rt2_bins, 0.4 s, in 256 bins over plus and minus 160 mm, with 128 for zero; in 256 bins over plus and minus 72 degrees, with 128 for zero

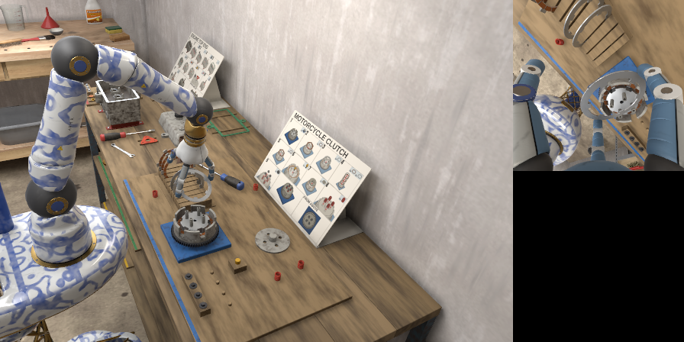R 436 23 182, -4 23 -97, 20 -95 -23, 137, tips 0 -88 143, 62 34 149, -61 34 149. Base. Camera -36 -923 919, 51 66 -56, 82 -57 7

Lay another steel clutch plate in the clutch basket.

0 110 101 113 102 122 140 36 128 128 128 128 128 128 128 128 128 128 128 128
